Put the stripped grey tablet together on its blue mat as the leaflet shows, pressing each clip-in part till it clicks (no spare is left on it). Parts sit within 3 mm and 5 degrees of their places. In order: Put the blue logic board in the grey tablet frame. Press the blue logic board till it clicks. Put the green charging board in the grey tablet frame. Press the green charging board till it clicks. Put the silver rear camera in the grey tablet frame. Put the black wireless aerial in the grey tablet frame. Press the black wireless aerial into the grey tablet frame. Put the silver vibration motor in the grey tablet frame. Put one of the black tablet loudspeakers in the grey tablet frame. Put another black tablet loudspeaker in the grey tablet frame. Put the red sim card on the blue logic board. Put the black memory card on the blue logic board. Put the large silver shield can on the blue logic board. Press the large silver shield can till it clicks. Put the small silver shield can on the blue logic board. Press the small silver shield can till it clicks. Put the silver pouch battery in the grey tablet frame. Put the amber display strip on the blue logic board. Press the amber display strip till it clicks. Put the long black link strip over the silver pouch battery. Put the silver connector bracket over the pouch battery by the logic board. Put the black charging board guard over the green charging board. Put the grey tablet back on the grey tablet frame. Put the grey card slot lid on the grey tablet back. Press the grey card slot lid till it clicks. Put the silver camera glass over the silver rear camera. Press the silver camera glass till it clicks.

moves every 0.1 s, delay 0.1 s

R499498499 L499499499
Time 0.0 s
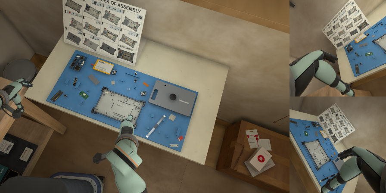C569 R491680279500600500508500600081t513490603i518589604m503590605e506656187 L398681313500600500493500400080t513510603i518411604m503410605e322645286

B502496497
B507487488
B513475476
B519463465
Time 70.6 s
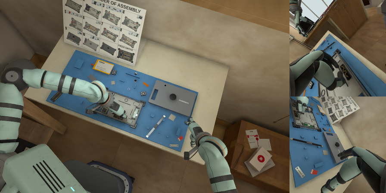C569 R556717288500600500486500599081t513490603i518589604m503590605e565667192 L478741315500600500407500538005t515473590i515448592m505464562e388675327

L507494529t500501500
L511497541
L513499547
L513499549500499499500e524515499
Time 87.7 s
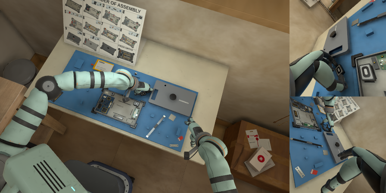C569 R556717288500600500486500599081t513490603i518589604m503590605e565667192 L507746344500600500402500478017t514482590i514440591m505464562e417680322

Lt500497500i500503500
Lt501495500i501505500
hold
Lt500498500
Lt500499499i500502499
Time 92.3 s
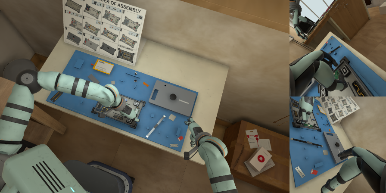C569 R556717288500600500486500599081t513490603i518589604m503590605e565667192 L491740310500600500407500538015t514480591i514441591m505463558e400677326

hold
Ri499500500m500494500
Ri497500500m500472495
Ri496500500m501453477
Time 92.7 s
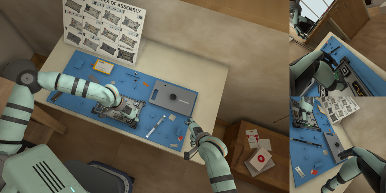C569 R556717288500600500486500599081t513490603i517589604m503586605e565667192 L491740310500600500407500537015t514480591i514441591m505463562e400677326

Ri496500500m502457464
Rm503476467
hold
Rm500498492
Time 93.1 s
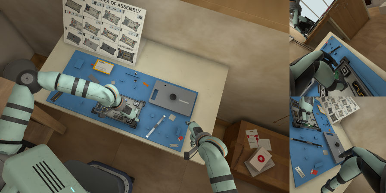C569 R556717288500600500486500599061t513490603i513588604m505537569e565667192 L491740310500600500407500537015t514480591i514441591m505463562e400677326

Rm500499495
R498499499500501500500t500502501i500497501m500500496 L498497499t500499500
R498502499500508500500t500508501i500492499 L498489499i500501500
R497505499500517500500t500510498i500488493 L497480500500499500500
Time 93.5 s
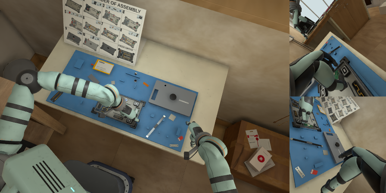C569 R555718288500600499488501599058t513490604i513586605m505536563e565666192 L491740310500600500407500537015t514480591i514441591m505463562e400676326

R495510498500528500500t500512494i500488489 L490473504500495500500
R494514497500537499500i500490488 L481470510500491500500
R494516498500543499500i501490492 L469477517500486500500e468476497
R494517499501545499500t497498492i501490497 L458488523500481500500e460478495
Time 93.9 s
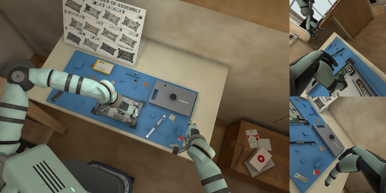C569 R554724287500600499534501594031t516509604i513569593m505537562e567669196 L486729313500600500404500528014t514479591i514442591m505463562e390666325

R494518499501542499500i501494499 L454494527500478500500e456483493
R495518499501537499500t498499488i500495500 L453496527500478500500e458484490
R496522499500527499500t499506492 L453497526500478500500
R497524498499515499500t500510495i500498500 L454496525500478501500
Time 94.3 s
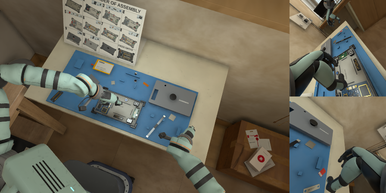C569 R552731287499600501578500563029t513507596i514561592m505537562e569674206 L469727324501600500400501499014t514479591i514442591m505463562e375660323

R498522498499506499500t501510497 L454497526500478501500
R499517499t500502499i500497499 L453497526500478501500
R499509499t500505498i501490496m500500498 L453497526500477501500
R499502499500500500500t500501500i500501500m500500501 L454496526500477501500
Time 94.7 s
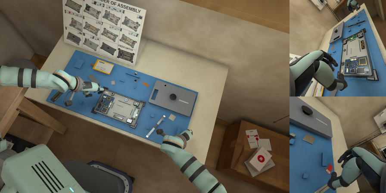C569 R552741287500600500586500552018t513517590i514559591m505537562e570680212 L449726336501600500406501466014t514479591i514442591m505463562e358657316

Rt501503500m500500501 L456496525500479501500
L459497523500481501500
L469498518501485501500
L480498511501490501500
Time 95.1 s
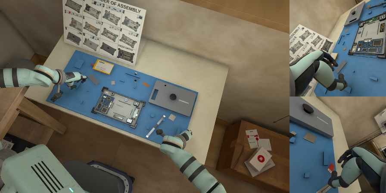C569 R552742287500600500586500552016t514520590i514559591m505537563e570680212 L428724348501600500423501436014t514479591i514442591m505463562e343659308

L491498505
L498498501500499500500
hold
L499499499
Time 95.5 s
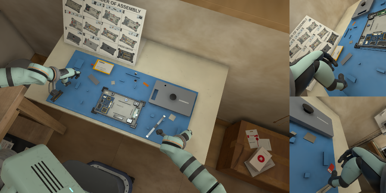C569 R552742287500600500586500552016t514520590i514560591m505537563e570680213 L425724351501600500428501431014t514479591i514442591m505463562e342659307

R499499499
R498505501
R498510503
R499510502
R499507500
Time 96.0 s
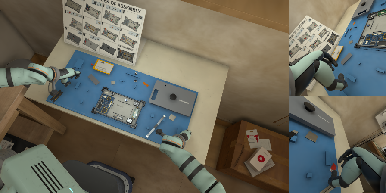C569 R551744287500600500586500552016t514520590i514560591m505537563e570682214 L424724351501600500427501431014t514479591i514442591m505463562e342659307

R500503499
hold
hold
Rt500502500i500498500
